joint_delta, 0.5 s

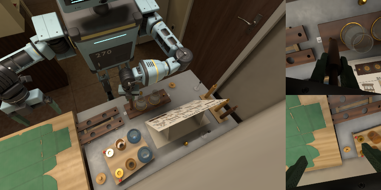R joints 93 75 -43 122 -87 110 -135, 401 -385 1104, 17 -1 -98, 0 100 -1, 110. L joints 99 14 -90 112 76 -92 72, 366 -3 900, 1 0 -100, 42 91 1, 25. Torso joints 444. Base. Camera 755 -107 1604, -47 23 -86, 43 90 0

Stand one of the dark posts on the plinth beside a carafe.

R500500500500500500499500 L483485485486477511504475 B500500500
